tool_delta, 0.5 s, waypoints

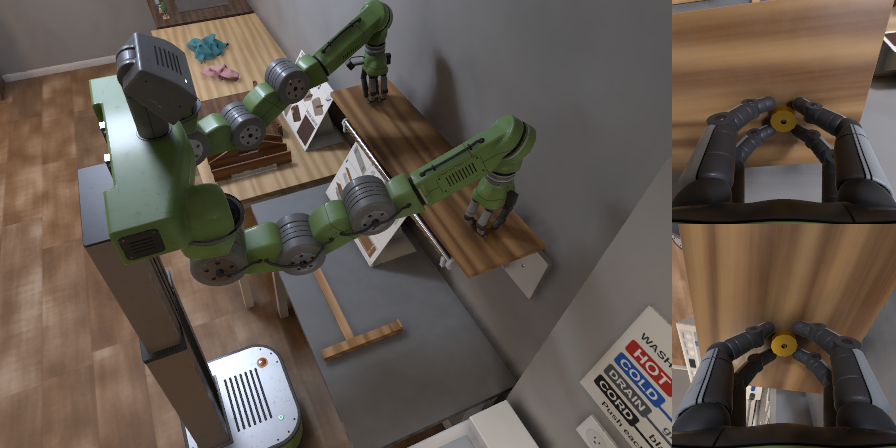R 355 813 749, 4 100 1, 80 -4 60, 19, tips 18 -17 147, 18 17 147, -18 17 147, -18 -17 147. L 122 813 1300, 3 100 2, -27 -1 96, 18, tips 18 17 146, 18 -18 147, -18 -17 147, -18 17 147. Base. Camera 2144, 0 74 68, 100 0 0

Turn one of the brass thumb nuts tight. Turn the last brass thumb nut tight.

R500500500501500367501t500500500i500500500m500500500r500500500 L500499500500500367499t500500500i500500500m500500500r500500500 B500500500
